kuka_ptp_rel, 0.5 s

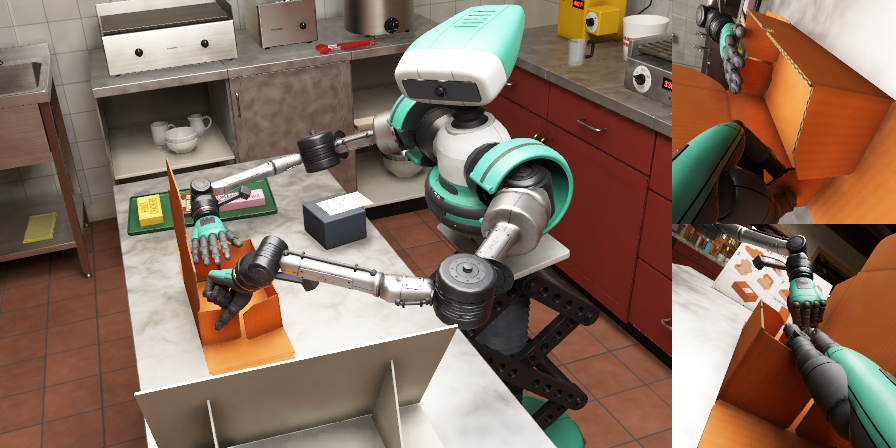R joints 75 39 -64 62 138 -70 -76, 591 -110 15, -6 55 -83, 14 83 54, 29, tips 55 104 74, 27 143 97, 4 154 102, -18 145 97, -39 123 85. L joints 87 45 -73 84 98 -53 -70, 645 127 49, 52 -1 -85, 2 100 0, 0, tips 12 -39 123, 17 -51 124, 6 -45 63, -10 -43 56, -22 -41 51. Torso joints 199. Base. Camera 749 1283 842, -25 -85 -47, -95 32 -6

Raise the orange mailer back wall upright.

R: PTP_REL {A1 -1.08, A2 -1.31, A3 0.12, A4 -1.55, A5 -0.41, A6 0.20, A7 -1.37}
R: GRIP(29.8)
R: SET_thumb({thumb_x -2.0, thumb_y 0.3, thumb_z -0.2})
L: PTP_REL {A1 -0.17, A2 -0.19, A3 0.05, A4 -0.52, A5 0.16, A6 0.00, A7 -0.47}
